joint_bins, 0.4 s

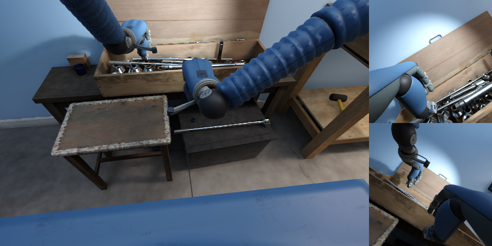R joints 104 26 50 126 11 86 -55, 686 -93 750, 54 0 -84, 84 1 54, 50, tips 26 37 198, 37 112 200, 7 113 200, -22 114 193. L joints 122 -13 3 85 5 31 4, 942 95 787, 49 -9 -87, -87 8 -50, 40, tips 26 -41 198, 37 -108 199, 8 -107 199, -22 -108 193. Torso joints 80. Camera 97 -9 1238, 62 -7 -78, -10 -99 0

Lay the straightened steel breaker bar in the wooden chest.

127 128 128 127 127 128 128 83 128 128 128 128 128 128 128 128 128 128 128 128 155 131 136 165 139 150 115 67 128 128 128 128 128 128 128 128 128 128 128 128 130
